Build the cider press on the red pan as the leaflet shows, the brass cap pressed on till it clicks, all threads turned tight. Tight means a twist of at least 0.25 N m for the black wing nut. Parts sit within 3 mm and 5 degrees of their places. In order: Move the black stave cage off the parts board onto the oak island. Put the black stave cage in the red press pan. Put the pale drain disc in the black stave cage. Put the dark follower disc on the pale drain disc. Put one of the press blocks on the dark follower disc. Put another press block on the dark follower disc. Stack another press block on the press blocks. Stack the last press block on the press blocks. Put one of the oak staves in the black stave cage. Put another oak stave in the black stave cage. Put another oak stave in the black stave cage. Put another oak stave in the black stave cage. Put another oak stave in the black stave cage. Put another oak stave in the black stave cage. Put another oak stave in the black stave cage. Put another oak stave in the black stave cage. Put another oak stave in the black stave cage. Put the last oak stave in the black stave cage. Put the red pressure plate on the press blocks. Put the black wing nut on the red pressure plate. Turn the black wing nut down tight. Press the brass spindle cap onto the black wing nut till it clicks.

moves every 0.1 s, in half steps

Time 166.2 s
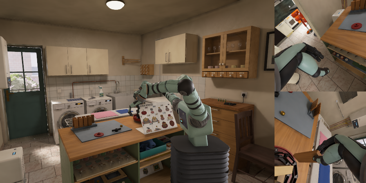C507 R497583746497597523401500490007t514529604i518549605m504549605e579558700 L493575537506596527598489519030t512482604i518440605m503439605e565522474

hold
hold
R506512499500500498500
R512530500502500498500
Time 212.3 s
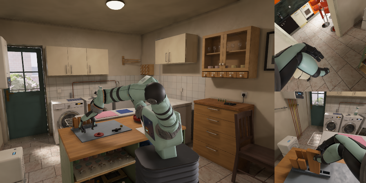C507 R378582674438575476464500593007t512530605i518550606m503551605e487551646 L432575464499596528590489542030t512482604i518440605m503439605e517522421

R499432492498522500500
R501462494500512502500
R502486496500504502500
hold
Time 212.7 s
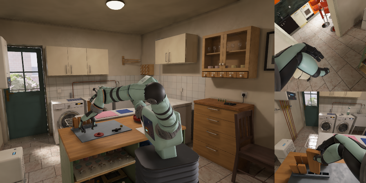C507 R377576674436574481472500596007t512530605i518550606m503551605e486552646 L432575464499596528590489542030t512482604i518440605m503439605e517522421

R504496499
B499500499
B492497490
B478492475
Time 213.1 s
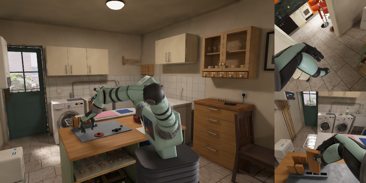C507 R382576678436575483474500597007t512530605i518550606m503551605e489552647 L431576467500596529591488540030t512482604i518440605m503439605e517522423

B464488460
B455485450
B451483446
B453484448
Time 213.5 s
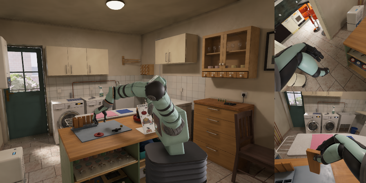C507 R427576714433574492489501599007t512530605i518550606m503551605e523551664 L444574499503596527596489526030t512482604i518440605m503439605e519522438

B462487457
B476492472
B489496487
B490494487
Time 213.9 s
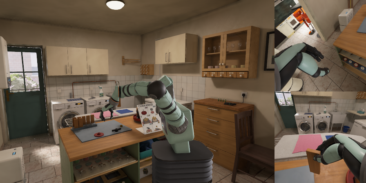C507 R449576727433574497496500600007t512530605i518550606m503551605e545552673 L449575511506596528598489518030t512482604i518440605m503439605e520522447

B480487474
B468479460
B460474450
B457472445
